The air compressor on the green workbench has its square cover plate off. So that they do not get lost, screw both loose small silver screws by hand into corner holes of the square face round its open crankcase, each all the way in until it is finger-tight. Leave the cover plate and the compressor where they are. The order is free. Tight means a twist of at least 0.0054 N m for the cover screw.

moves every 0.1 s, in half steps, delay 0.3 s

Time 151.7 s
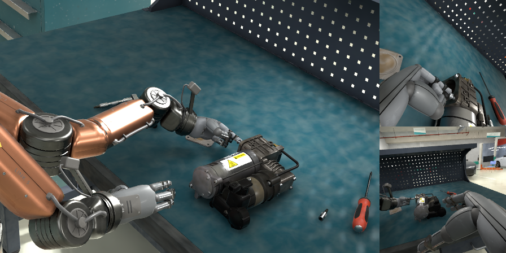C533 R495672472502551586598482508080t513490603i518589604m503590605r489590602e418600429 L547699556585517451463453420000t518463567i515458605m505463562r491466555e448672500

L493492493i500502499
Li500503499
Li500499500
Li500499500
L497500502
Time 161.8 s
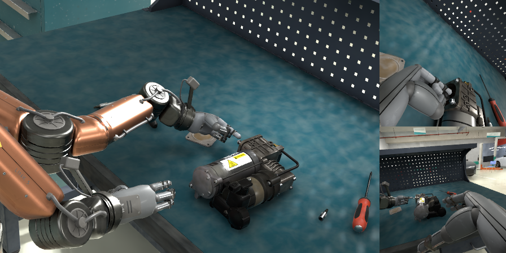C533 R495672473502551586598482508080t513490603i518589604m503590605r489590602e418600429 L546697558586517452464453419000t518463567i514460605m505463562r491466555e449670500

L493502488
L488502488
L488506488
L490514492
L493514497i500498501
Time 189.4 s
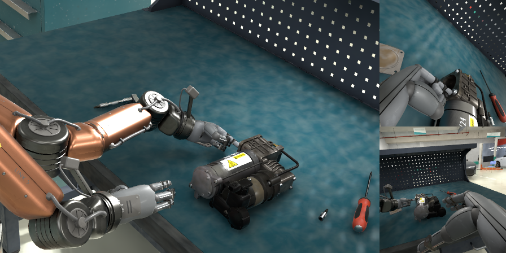C533 R495672473502551586598482508080t513490603i518589604m503590605r489590602e418600429 L546701554586518451464453419000t518463567i514459605m505463562r491466555e447672498

L498486497
L494486494i500502499
L492490491
L489498490
L488506491i500501500
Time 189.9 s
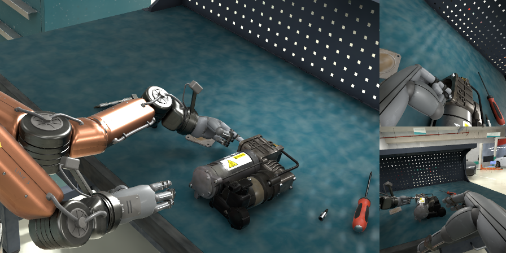C533 R495672473502551586598482508080t513490603i518589604m503590605r489590602e418600429 L547698555586518452464453419000t518463567i514458605m505463562r491466555e448670499

L489512493i501504499
L490520495
L492524498i500504498
L496528500i499504498
L498530504i499503499
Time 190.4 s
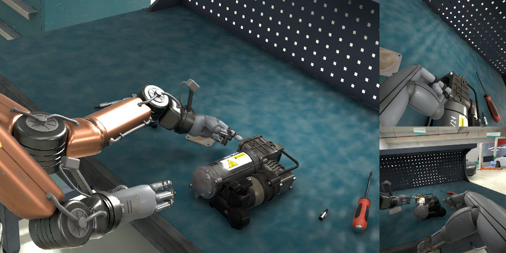C533 R495672473502551586598482508080t513490603i518589604m503590605r489590602e418600429 L546696553586516452464453419000t518463567i515457606m505463562r491466555e446670496

L500528504
L501526506i499501500
L503522505i499499500
L505514504i499497501
L503506501i498493503
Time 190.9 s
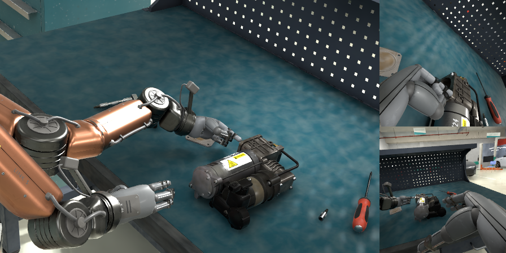C533 R495672472502551586598482508080t513490603i518589604m503590605r489590602e418600429 L547697554586515452463454419000t518463568i516465603m505463562r491466555e447671498

L499498498i497489505
L498494497i497488505
L495494496i497489504
L493496493i497492502
L490500492i498493502
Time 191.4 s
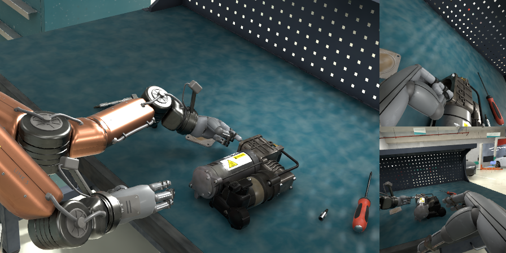C533 R495672472502551586598482508080t513490603i518589604m503590605r489590602e418601429 L547698555586517451464453420000t518463568i516467602m505463562r491466555e448670499

L489506493
L490512492
L492516491i499501499
L498512497i499502499
L503514501i499503499
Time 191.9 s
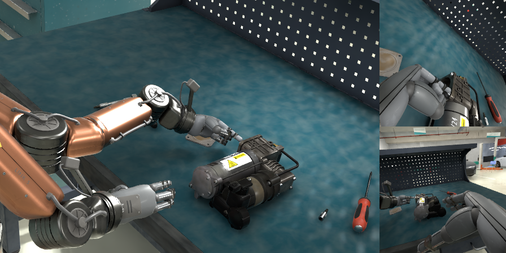C533 R495672473502551586598482508080t513490603i518589604m503590605r489590602e418600429 L546697553586517452464453419000t518463567i513454606m505463562r491466555e447670497

L507512503
L509506506i499502499
L510500508i500503499
L511496510i501504499
L508490509i500502500
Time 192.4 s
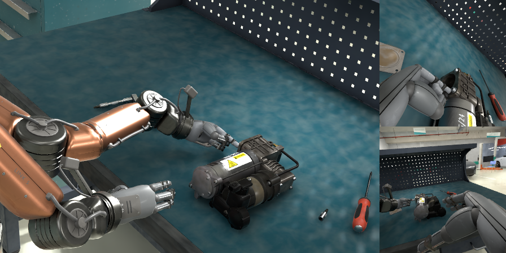C533 R495672472502551586598482508080t513490603i518589604m503590605r489590602e418600429 L545700553586518451464453419000t518463567i514456606m505463562r491466555e446672497

L505488504i500502500
L500486500
L498484497
L495484491i500502499
L490488492
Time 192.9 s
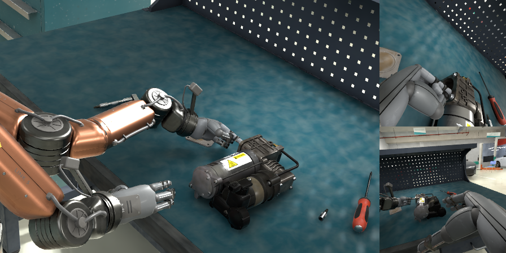C533 R495672473502551586598482508080t513490603i518589604m503590605r489590602e418600429 L548699555586518451464453419000t518463567i514459605m505463562r491466555e448671499

L487490498i500502499
L487492506
Li500501500
hold
Li500499500
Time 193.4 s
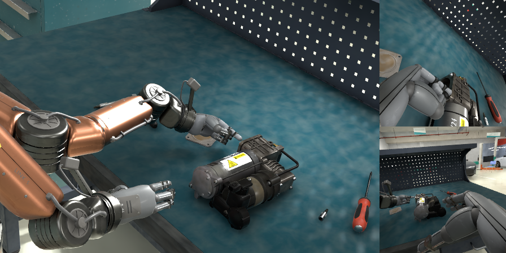C533 R495672472502551586598482508080t513490603i518589604m503590605r489590602e418600429 L546696554586517452464453419000t518463567i515461604m505463562r491466555e447669497

Li500498501
L499502503i500498501
L507512512i500499500
L513522520
L510518517
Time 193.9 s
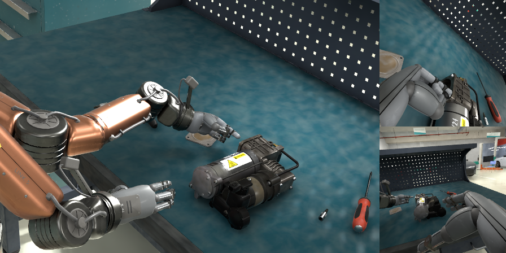C533 R495672472502551586598482508080t513490603i518589604m503590605r489590602e418600429 L545695554586517451464453419000t518463567i515461604m505463562r491466555e447669497

Li500501500
Li500502500
hold
L499498498i500499500
L499486494
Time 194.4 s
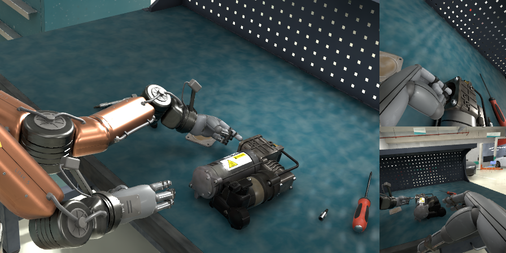C533 R495672473502551586598482508080t513490603i518589604m503590605r489590602e418600429 L547699557586518451464453419000t518463567i515460604m505463562r491466555e449671500

L498476489
L502486487i500499501
L504502488
L498506489
L492504491i499499500
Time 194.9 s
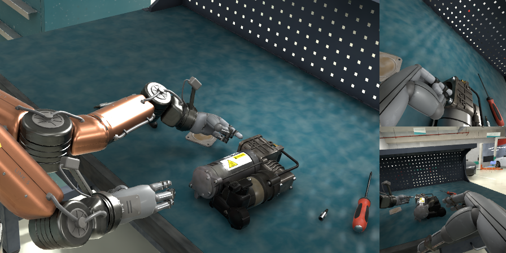C533 R495672472502551586598482508080t513490603i518589604m503590605r489590602e418600429 L547696556586517451464453419000t518463567i515462604m505463562r491466555e448669499

L489504490
L490504492
L491510494i500498501
L493510497i499497501
L497512499i500498501
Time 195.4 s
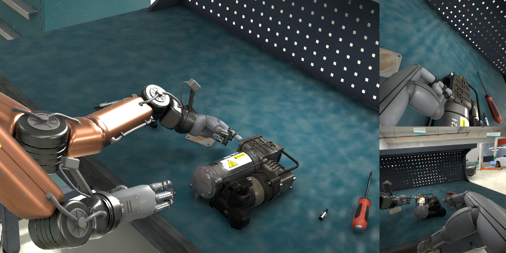C533 R495672472502551586598482508080t513490603i518589604m503590605r489590602e418600429 L546696553586517452464453419000t518463567i515461604m505463562r491466555e447669497

L502514503
L506512506
L508506509i499497501
L511500510i499495502
L512496509i499494502
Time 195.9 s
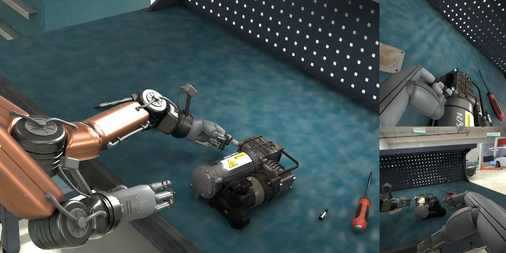C533 R495672472502551586598482508080t513490603i518589604m503590605r489590602e418600429 L545700552586518451464453419000t518463567i515462604m505463562r491466555e446672496

L510490505i499496501
L507486503
L502486499i499497501
L498486497
L493488493i500499500
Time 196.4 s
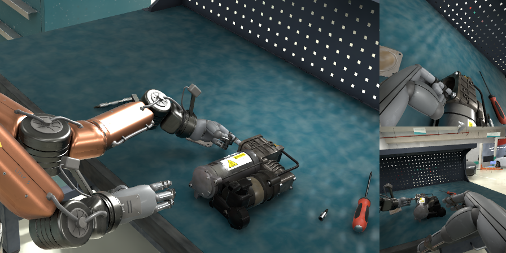C533 R495672473502551586598482508080t513490603i518589604m503590605r489590602e418600429 L547700555586518452464453419000t518463567i514459605m505463562r491466555e448671499

L490492492i500501500
L490498492i500503499
L489502490i501506498
L492508491
L496510493i501507498
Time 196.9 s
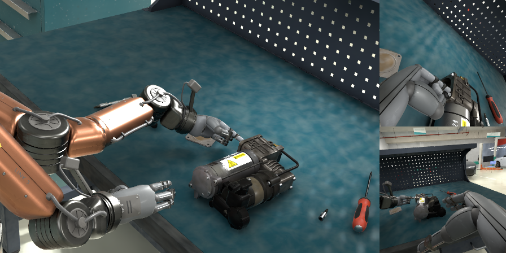C533 R495672473502551586598482508080t513490603i518589604m503590605r489590602e418600429 L546697554586517452464453419000t518463567i514454606m505463562r491466555e447670497

L499512494i501509497
L501514497i501506498
L505512501i501506498
L509506504i500502499
L510500505i500501500
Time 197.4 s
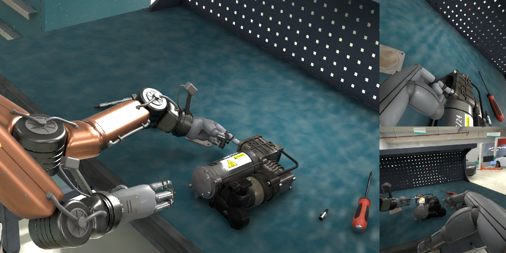C533 R495672473502551586598482508080t513490603i518589604m503590605r489590602e418600429 L545699553586517452464453419000t518463567i514457605m505463562r491466555e446671496

L510496508i500501500
L509490506
L507488503i500501499
L503486498
L500486496
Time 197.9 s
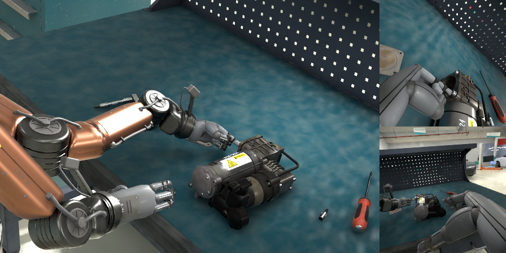C533 R495672472502551586598482508080t513490603i518589604m503590605r489590602e418600429 L547700554586518451464453419000t518463567i515461604m505463562r491466555e447672498

L495490491i500501499
L492492491i500499500
L490498492
L488504491i500501499
L488510491i500501499
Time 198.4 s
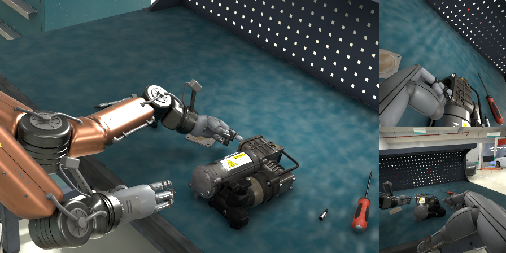C533 R495672473502551586598482508080t513490603i518589604m503590605r489590602e418600429 L547697554586517452464453419000t518463568i515462604m505463562r491466555e448670498

L489516493
L490522495i500504499
L493524497
L499522498
L508508502i499502499
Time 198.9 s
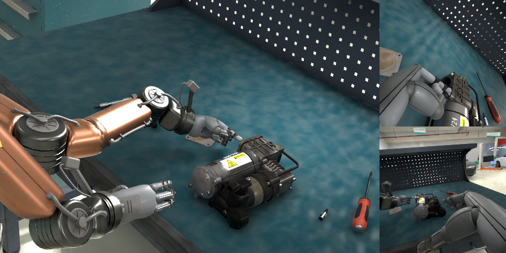C533 R495672473502551586598482508080t513490603i518589604m503590605r489590602e418600429 L546697553586516452464453419000t518463567i515457605m505463562r491466555e446670496

L509504504i499500500
L512500504
L512494504i499496501
L508490502i499497501
L503488498
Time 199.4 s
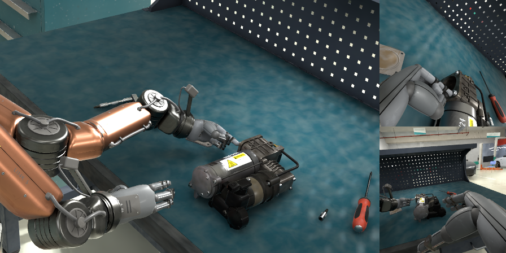C533 R495672472502551586598482508080t513490603i518589604m503590605r489590602e418600429 L546700554586517452464453419000t518463567i515464603m505463562r491466555e447672498

L500486496
L496488493i499498501
L492492491
L490500492
L490506492
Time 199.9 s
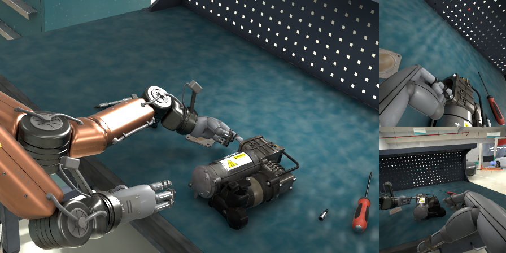C533 R495672473502551586598482508080t513490603i518589604m503590605r489590602e418600429 L547698555586518452464453419000t518463567i514460604m505463562r491466555e448670498

L490510492i499501500
L491516494i500504499
L493518497i500505498
L498520501i500505498
L505512504i500503499
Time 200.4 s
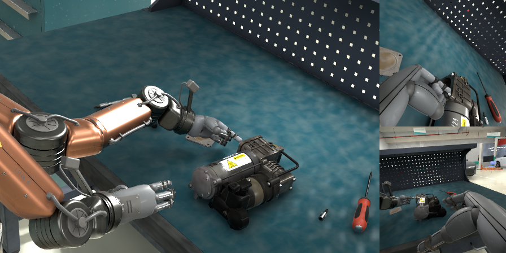C533 R495672473502551586598482508080t513490603i518589604m503590605r489590602e418600429 L546697553586517452464453419000t518463567i514455606m505463562r491466555e446670496

L509508506i499500500
L510502508i499500500
L510496508i500501500
L507490507
L505488504i499500500
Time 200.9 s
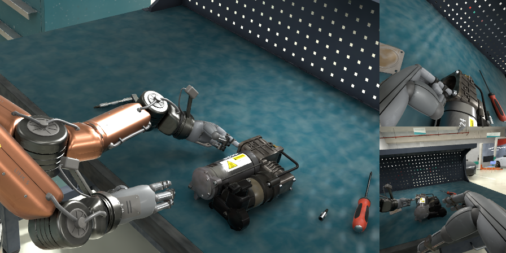C533 R495672472502551586598482508080t513490603i518589604m503590605r489590602e418600429 L546701553586518451464453419000t518463567i515461604m505463562r491466555e447672497

L500488500i500499500
L496486498
L494484494
L492486495
L488490500i500499501
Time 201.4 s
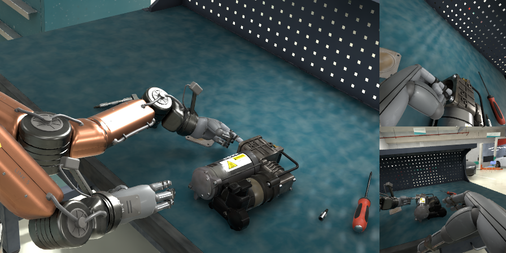C533 R495672473502551586598482508080t513490603i518589604m503590605r489590602e418600429 L548699555586518451464453419000t518463567i515461604m505463562r491466555e448670499

L488492503
L492496502
Li499498501
hold
hold
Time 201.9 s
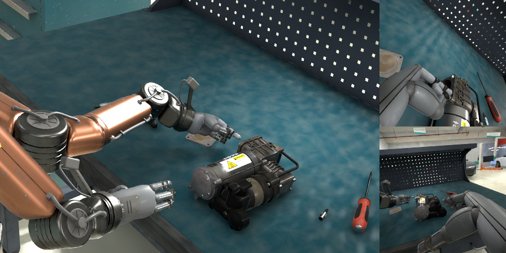C533 R495672472502551586598482508080t513490603i518589604m503590605r489590602e418600429 L545695554586517452464453419000t518463567i515461604m505463562r491466555e447669497

L507512512
L514522522
L511518519
hold
hold
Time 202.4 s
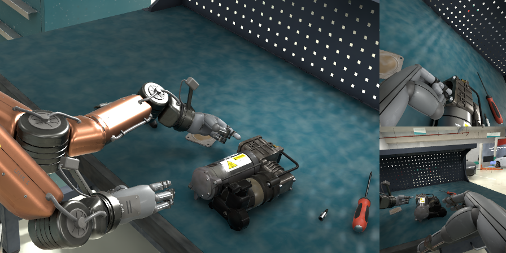C533 R495672472502551586598482508080t513490603i518589604m503590605r489590602e418600429 L546697556586518451464453419000t518463567i515460604m505463562r491466555e448669498

hold
L494496506
L487490510
L478484518
L471478525
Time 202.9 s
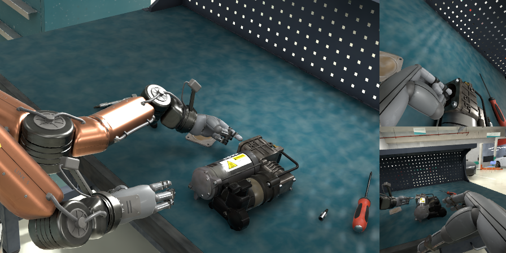C533 R495672472502551586598482508080t513490603i518589604m503590605r489590602e418600429 L547699557586518451464453419000t518463567i515460604m505463562r491466555e449671500

L464472534
L459464537
L453456538
L451452539
L450444540
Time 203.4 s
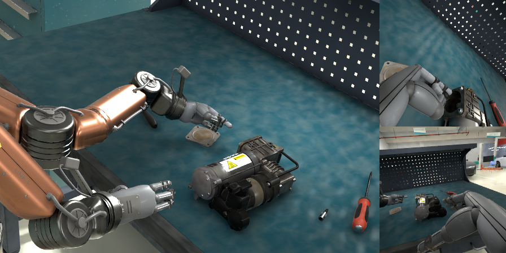C533 R495672472502551586598482508080t513490603i518589604m503590605r489590602e418600429 L539693564586518452464453419000t518463567i515460604m505463562r491466555e449668500

L447440540
L449444536
L458452531
L470464523
L480476517
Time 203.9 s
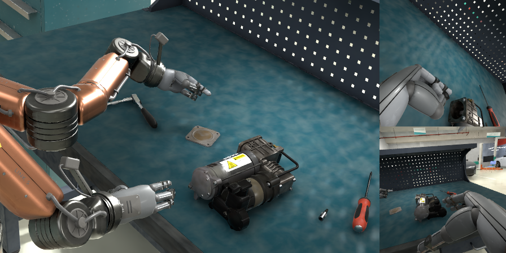C533 R495672472502551586598482508080t513490603i518589604m503590605r489590602e418600429 L526678575586517452464453419000t518463567i515460604m505463562r491466555e451660503

L489488509
L497496502
hold
hold
Lt500500502i500497501m500500501
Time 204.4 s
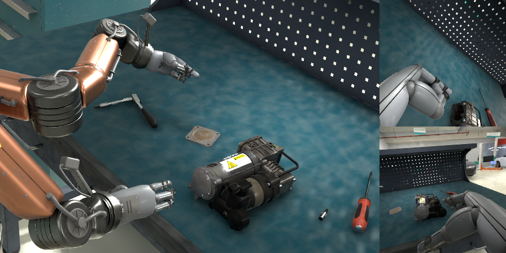C533 R495672472502551586598482508080t513490603i518589604m503590605r489590602e418600429 L519671579586518451464453419000t518463567i515460604m505463562r491466555e453654506

Lt499501515i499485504m500500510r500501504
Lt497516532i500468504m499489529r500499521
Lt495539533i501459500m498463539r498477542
Lt496544520i504469498m499451530r497454542
Lt498530506i504479496m500464513r497447523
Lt499515498m500480501r500468505
Lm500491499r501483498
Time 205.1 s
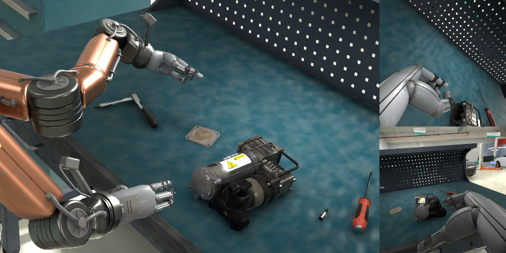C533 R495672472502551586598482508080t513490603i518589604m503590605r489590602e418600429 L520671579586517451464453419023t515478599i514432608m504452593r491464580e453654506

Li500498499m500494500
hold
hold
hold
hold
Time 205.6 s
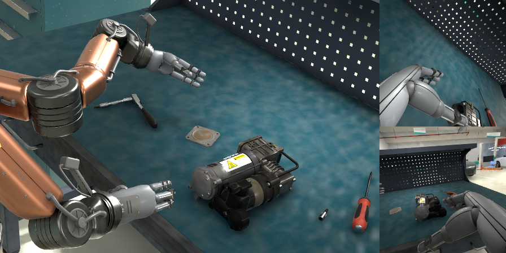C533 R495672472502551586598482508080t513490603i518589604m503590605r489590602e418600429 L520671579586517451464453419081t513510603i518412605m503411605r489411603e453654506

hold
hold
hold
hold
hold
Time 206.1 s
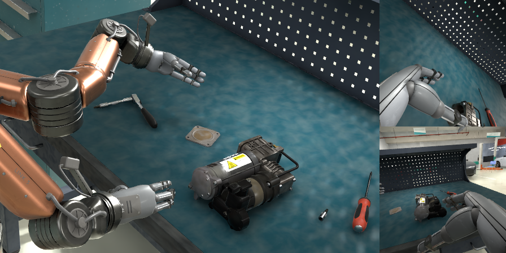C533 R495672472502551586598482508080t513490603i518589604m503590605r489590602e418600429 L520671579586517451464453419081t512510603i518414605m503410605r490410602e453654506

hold
hold
hold
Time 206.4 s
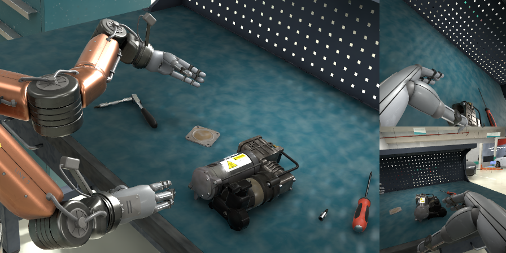C533 R495672472502551586598482508080t513490603i518589604m503590605r489590602e418600429 L520671579586517451464453419081t512510603i518414605m503410605r490410602e453654506

hold
hold
hold
hold
hold
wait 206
done
